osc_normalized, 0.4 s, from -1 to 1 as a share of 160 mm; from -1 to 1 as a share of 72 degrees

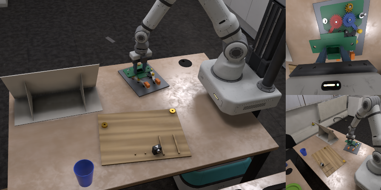R 468 -198 101, 0 0 -100, -98 -18 0, 42. Base. Camera 895 994 1076, -27 -69 -67, -95 30 6

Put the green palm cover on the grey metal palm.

[-0.137, -0.421, -0.056, -0.001, -0.005, 0.028, 0.41, 0.000, 0.000, 0.000]
